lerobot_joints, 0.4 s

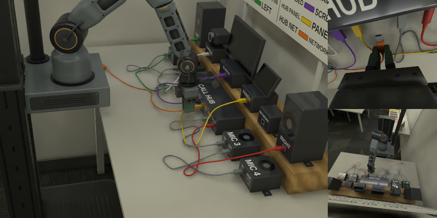R joints 16 43 113 3 20 -19, 469 -117 53, 8 0 -100, -2 -100 0, 14. Torso joints 541. Base. Camera -4 -1450 889, 23 82 -51, 97 -25 4
{"j1.pos": 16.4, "j2.pos": 42.5, "j3.pos": 113.0, "j4.pos": 3.3, "j5.pos": 19.9, "j6.pos": -18.6, "grip.pos": 15, "t1.pos": 541.3, "forward.pos": 0.0, "left.pos": 0.0, "turn_left.pos": 0.0}

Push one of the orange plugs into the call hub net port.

{"j1.pos": 16.5, "j2.pos": 42.7, "j3.pos": 112.8, "j4.pos": 2.4, "j5.pos": 19.9, "j6.pos": -18.5, "grip.pos": 0, "t1.pos": 541.3, "forward.pos": 0.0, "left.pos": 0.0, "turn_left.pos": 0.0}
